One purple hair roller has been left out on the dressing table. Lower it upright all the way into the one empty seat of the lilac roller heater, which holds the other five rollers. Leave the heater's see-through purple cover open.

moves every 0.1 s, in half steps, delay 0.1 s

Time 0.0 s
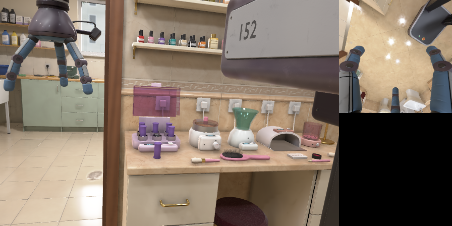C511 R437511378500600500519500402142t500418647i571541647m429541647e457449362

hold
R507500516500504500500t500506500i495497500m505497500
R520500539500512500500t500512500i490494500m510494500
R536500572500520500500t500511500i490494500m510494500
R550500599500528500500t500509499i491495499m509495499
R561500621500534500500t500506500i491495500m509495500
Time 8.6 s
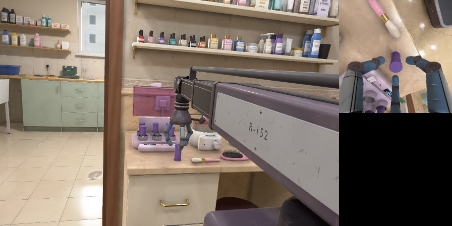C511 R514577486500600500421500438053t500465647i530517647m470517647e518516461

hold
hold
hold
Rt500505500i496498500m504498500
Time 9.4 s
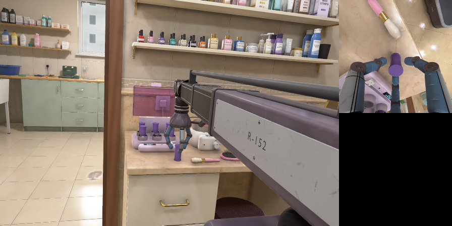C511 R514580486500600500421500438045t500470647i527515647m473515647e518518461

Rt500505500i496498500m504498500
Rt500505500i496498500m504497500
Rt500505500i496498500m504497500
Rt500505500i496498500m504497500
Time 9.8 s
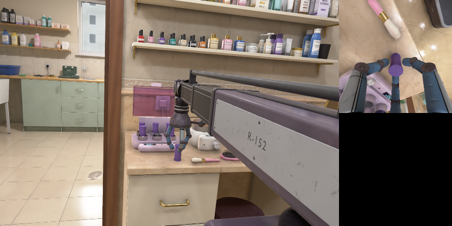C511 R514580486500600500421500438034t500476647i522513647m478513647e518518461

Rt500505500i496498500m504498500
Rt500502499i498498499m503499499
Rt500506497i491495496m509495496
Rt500511494i485491492m515491492
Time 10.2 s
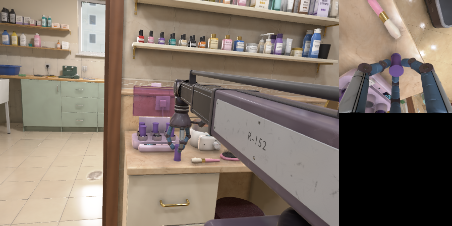C511 R514580486500600500421500438028t500479647i520512647m480512647e518518461

Rt500513494i483490491m516490491
Ri484491492
hold
Rm515491492
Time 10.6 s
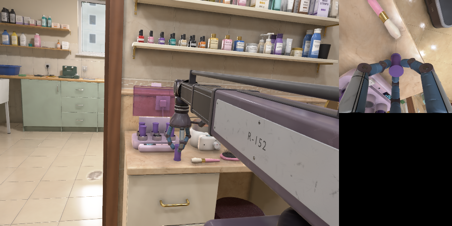C511 R514580486500600500421500438026t500480646i519511646m481511646e518518461

hold
hold
R500498500
R500486500e498486498
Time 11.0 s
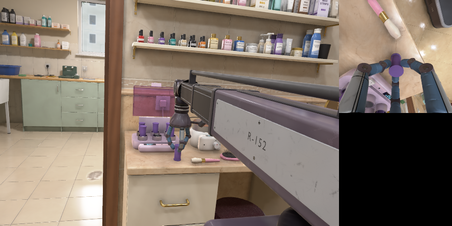C511 R514580486500600500421500438026t500480646i519511646m481511646e518518461

R500468500e498468498
R500446500e498452498
R500430500e498442498
R500422500e498436498
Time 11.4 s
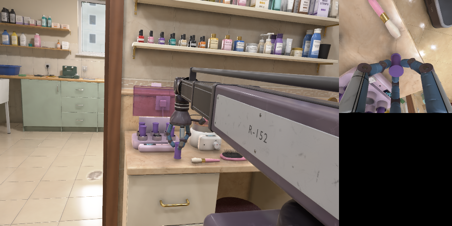C511 R514576486500600500421500438026t500480646i519511646m481511646e518515461

R500422500e498436498
R500424500e498436498
R500436500e498436498
R500454500e498454498
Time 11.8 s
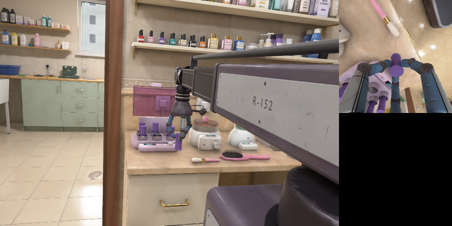C511 R514566486500600500421500438026t500480646i519511646m481511646e518505461

hold
hold
hold
hold
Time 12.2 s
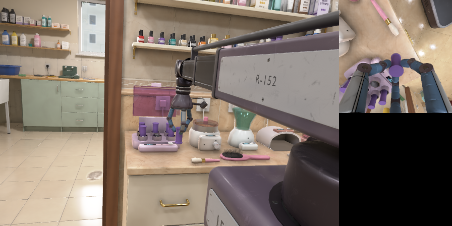C511 R514561486500600500421500438026t500480646i519511646m481511646e518499461

R487500517
R474500536
R457500560
R444500579
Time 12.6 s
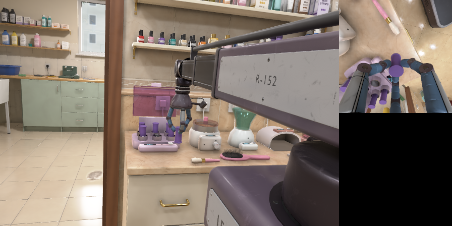C511 R513561487500600500421500438026t500480646i519511646m481511646e517499463

R437500592
R433500598
R431500600502500500500
R433500598
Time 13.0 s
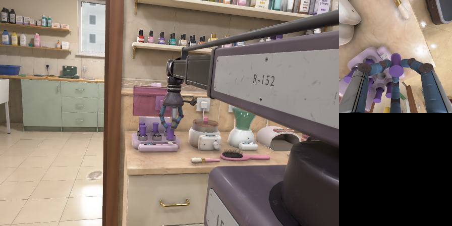C511 R504561500500600500421500438026t500480646i519511646m481511646e509499476

R437500590
R444500579
R457500562
R468500546
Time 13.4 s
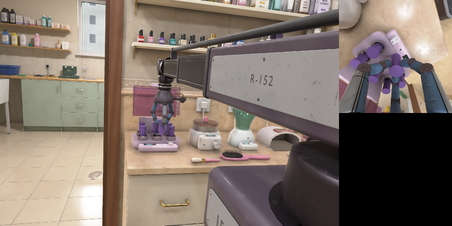C511 R495561514500600500421500438026t500480646i519511646m481511646e500499489

R479500527
hold
hold
hold
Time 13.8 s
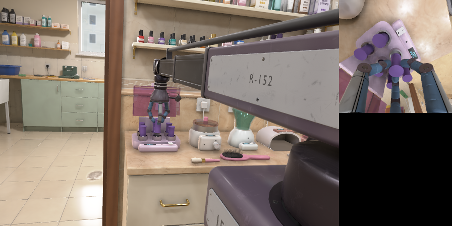C511 R491561520500600500421500438026t500480646i519511646m481511646e496499495

hold
R500504500i485490492
R500518500e500518500
R500536500e500536500
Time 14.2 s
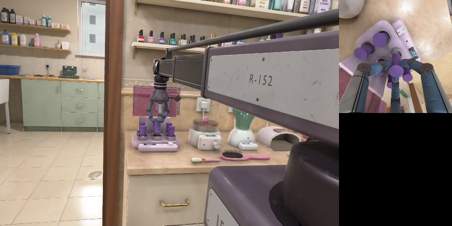C511 R490561520500600501421500438026t500480646i519511646m481511646e496499495

R500552500e500550500
R500554500e500556500
R500546500e500546500
hold
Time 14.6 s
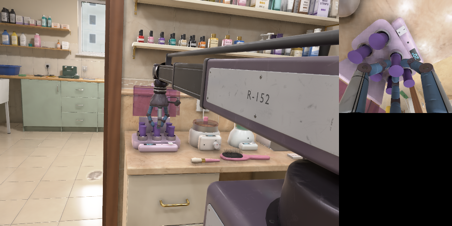C511 R490567520500600501421500438026t500480646i519511646m481511646e496505495

hold
hold
R500502500
Rm514490493
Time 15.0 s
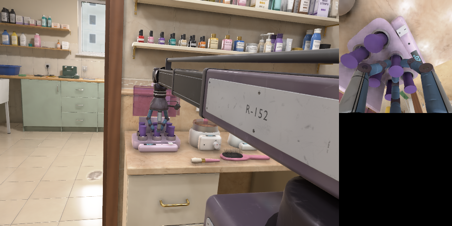C511 R490570520500600501421500438025t500480646i519510646m481511646e496509496

hold
hold
Rt500507497i491495496m509494496
Rt500501500i498499500m502499500
